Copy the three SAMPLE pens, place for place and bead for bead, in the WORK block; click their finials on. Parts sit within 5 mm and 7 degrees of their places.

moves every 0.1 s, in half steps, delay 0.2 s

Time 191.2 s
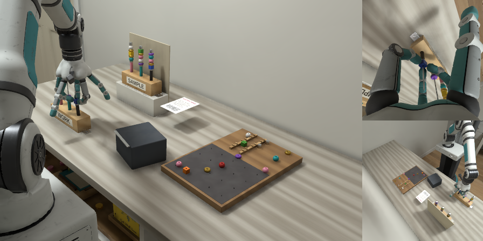C527 R419634535500600500430500571020t500482632i605466636m510515632r490515632l400468639e424524444

R500488497i504499496r499501500l493498494
R499468498
R500442500i503499497l497499497
R500418500
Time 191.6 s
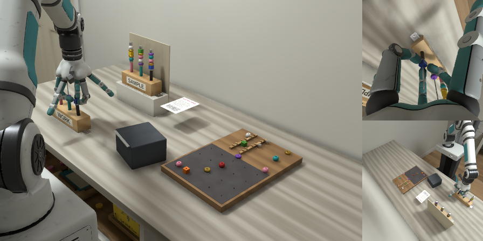C527 R419632535500600500430500571021t500482632i610464632m511515632r489515632l389464631e424523443

R512408482500508500500i504499496
R529414455500518500500
R549438428500530500500i503499497
R563466410500540500500
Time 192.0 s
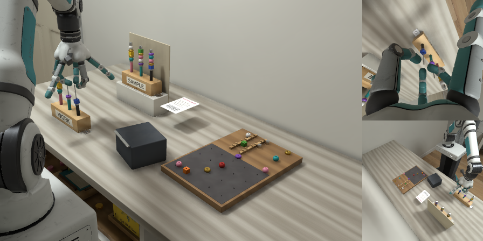C527 R422613531500600500435500576022t500482632i610464632m511515632r489516632l387463629e426515434

R573486403500544500500
R579496404500544500500
R584504408497546500500
R589510411497548500500
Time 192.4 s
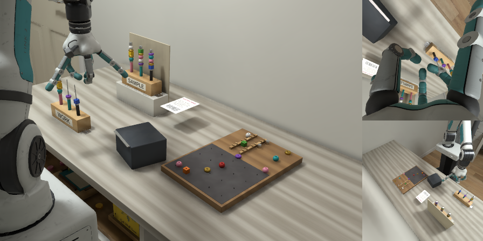C527 R435608513500600501458499591022t500481633i611464631m511515632r489516632l387463629e431505416

R594516418499548498500
R594520422500548500500
R598524427500546500500
R601528432499546498500
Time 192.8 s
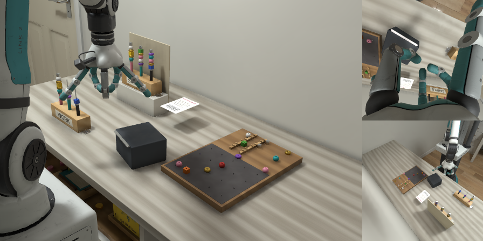C527 R457612492499600501498499600022t500481633i611464631m511515632r489516632l387463629e434501405

R603532438499546498500
R604536442499546498500
R606538448499544498500
R606542456499542498500
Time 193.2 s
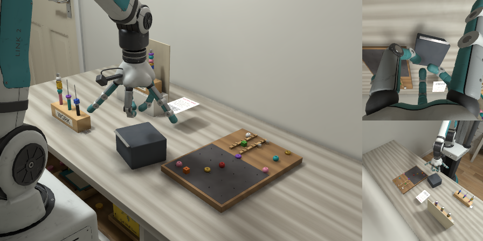C527 R480619478500600501534499594022t500481633i611464631m511515632r489516632l387463629e440501403

R607550460499542498500
R607554467499544498500
R601556472499540498500
R590556477500532497500
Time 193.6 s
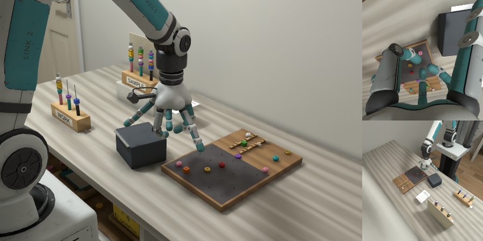C527 R503630469499600500563500578022t500481633i611464631m511515632r489516632l387463629e451505408

R572548483500522497500
R549534489500514497500
R528520495500508497500
R512508499
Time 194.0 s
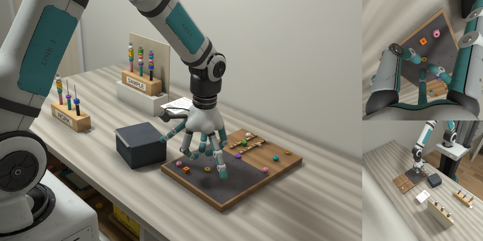C527 R518640466500600500576500565022t500481633i611464631m511515632r489516632l387463629e463511413

R502500499500500500500
hold
R499498498
hold
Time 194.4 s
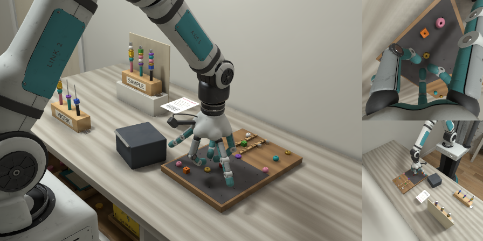C527 R521642466500600500577500564022t500481633i611464631m511515632r489516632l387463629e464512414

hold
R499500498
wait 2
R499498498
hold
R500500500
R501512504
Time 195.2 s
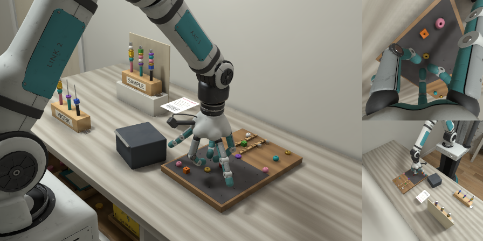C527 R521642466500600500577500564022t500481633i611464631m511515632r489516632l387463629e464512414

R501524509
R500528507
R501526504
R501524502
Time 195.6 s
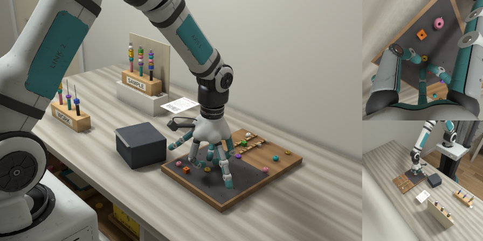C527 R521647467500600500577500564022t500481633i611464631m511515632r489516632l387463629e466515417

R499520498
R499510498
hold
hold
